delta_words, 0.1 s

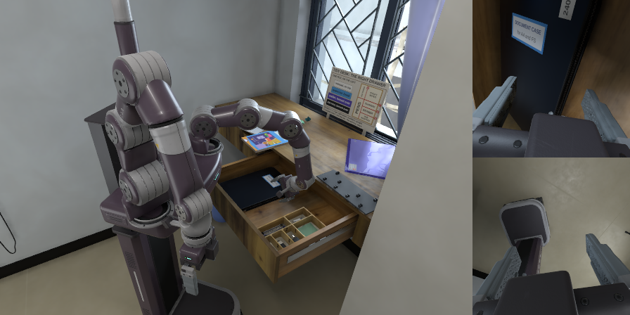R -92 631 458, 1 100 -1, -34 -1 -94, 94. L 200 889 1099, -39 72 58, 36 70 -62, 94. Base. Camera 1696, 0 54 84, 100 1 0

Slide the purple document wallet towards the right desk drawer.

R right 0 tipaway 0 L right 4 up 51 near 7 tipaway 0
